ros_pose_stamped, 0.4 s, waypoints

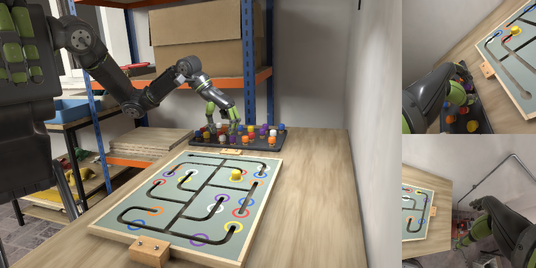R 511 10 312, 0 0 -100, 100 0 0, 96, tips 15 -12 123, 21 106 124, 4 106 125, -13 107 122, -28 104 102. L 326 521 68, 0 0 -100, -89 -45 0, 39, tips 15 -20 125, 24 -74 126, 6 -74 126, -10 -40 66, -22 -39 58. Base. Camera 945 -40 329, -75 58 -31, 63 77 -8
right_pose: {position: {x: 0.5106, y: 0.0102, z: 0.3118}, orientation: {x: -0.707, y: -0.707, z: 0.001, w: 0.000}}
right_gripper: {position: 0.0960}
right_thumb: {thumb_x: 0.0149, thumb_y: -0.0120, thumb_z: 0.1231}
right_index: {index_x: 0.0211, index_y: 0.1056, index_z: 0.1242}
right_middle: {middle_x: 0.0039, middle_y: 0.1063, middle_z: 0.1253}
right_ring: {ring_x: -0.0126, ring_y: 0.1067, ring_z: 0.1216}
right_little: {little_x: -0.0282, little_y: 0.1044, little_z: 0.1022}
left_pose: {position: {x: 0.3261, y: 0.5206, z: 0.0683}, orientation: {x: 0.852, y: -0.524, z: -0.001, w: 0.001}}
left_gripper: {position: 0.0389}
left_thumb: {thumb_x: 0.0152, thumb_y: -0.0198, thumb_z: 0.1245}
left_index: {index_x: 0.0239, index_y: -0.0738, index_z: 0.1256}
left_middle: {middle_x: 0.0065, middle_y: -0.0736, middle_z: 0.1257}
left_ring: {ring_x: -0.0097, ring_y: -0.0404, ring_z: 0.0661}
left_little: {little_x: -0.0216, little_y: -0.0392, little_z: 0.0583}
base: {forward: 0.0000, left: 0.0000, turn_left: 0.000}

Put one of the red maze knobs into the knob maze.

right_pose: {position: {x: 0.5102, y: 0.0102, z: 0.3120}, orientation: {x: -0.707, y: -0.707, z: 0.001, w: 0.000}}
left_pose: {position: {x: 0.2644, y: 0.5651, z: 0.0603}, orientation: {x: 0.852, y: -0.523, z: -0.003, w: 0.002}}
left_gripper: {position: 0.0390}
left_thumb: {thumb_x: 0.0154, thumb_y: -0.0196, thumb_z: 0.1245}
left_ring: {ring_x: -0.0097, ring_y: -0.0404, ring_z: 0.0662}
left_little: {little_x: -0.0208, little_y: -0.0393, little_z: 0.0594}
base: {forward: -0.0001, left: -0.0001, turn_left: 0.000}
